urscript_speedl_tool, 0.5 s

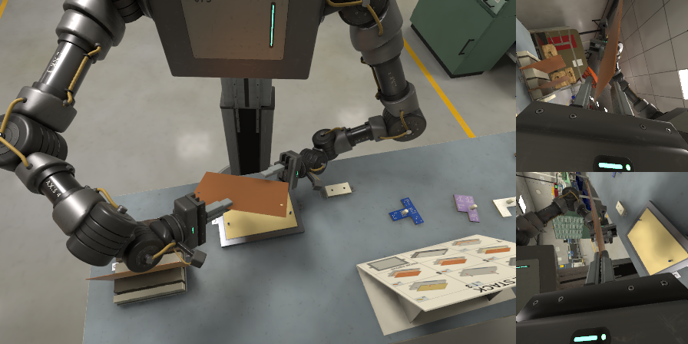R -73 610 270, 72 39 58, -8 87 -49, 1. L 21 677 371, -74 -38 -55, 8 -87 49, 34. Base. Camera 1717, 0 86 51, 100 0 0

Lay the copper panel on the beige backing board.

speedl(in_tool([0.000, 0.000, 0.000, 0.00, 0.00, 0.00]), a=5) # right
rq_move(255) # right
speedl(in_tool([0.000, 0.000, 0.001, 0.00, 0.00, 0.00]), a=5) # left
rq_move(255) # left
set_base([0.000, 0.000, 0.000])
